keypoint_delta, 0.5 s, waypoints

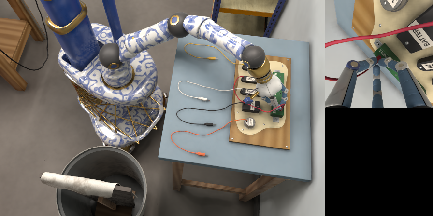R 398 1097 472, 51 79 -34, 6 36 93, 8, tips 0 -13 146, 6 4 144, -15 2 146. Base. Camera 1163, -3 92 39, 100 3 0

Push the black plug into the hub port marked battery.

R464462507499493485502505517t500492500i512506502m497508501 B500500500
